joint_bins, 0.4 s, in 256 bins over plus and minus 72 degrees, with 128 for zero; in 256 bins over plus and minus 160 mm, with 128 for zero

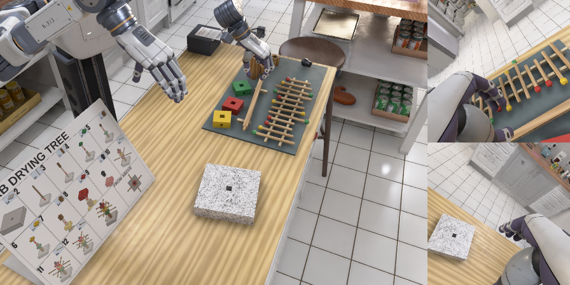R joints 103 33 -66 67 78 -87 15, 679 -205 387, 0 0 -100, 95 31 0, 96, tips 15 -12 123, 21 106 124, 4 106 125, -13 107 122, -28 104 102. L joints 85 50 -82 105 51 -89 80, 606 258 149, 0 1 -100, -89 -45 -1, 31, tips 15 -24 125, 24 -70 125, 7 -70 125, -10 -40 66, -22 -39 59. Torso joints 694. Base. Camera 1229 -622 882, -48 52 -70, 73 68 1

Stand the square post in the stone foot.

128 128 128 128 128 128 128 255 128 128 128 128 128 128 128 128 128 128 128 128 128 128 128 119 128 125 127 119 135 132 83 128 128 128 128 128 128 128 128 128 128 128 128 128 128 128 128 128 128 128
